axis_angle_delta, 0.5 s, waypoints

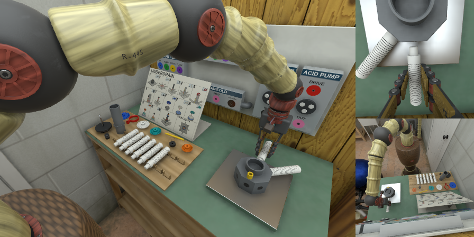R 702 -425 69, 1 0 -100, 22 98 0, 26. Base. Camera 112 -348 571, 73 39 -56, 45 -89 -3

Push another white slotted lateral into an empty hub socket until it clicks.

position: -0.4 0.3 -0.2; rotation: -0.69 -0.72 0.09 0.1; gripper: 1.8
base: 0.0 0.0 0.0
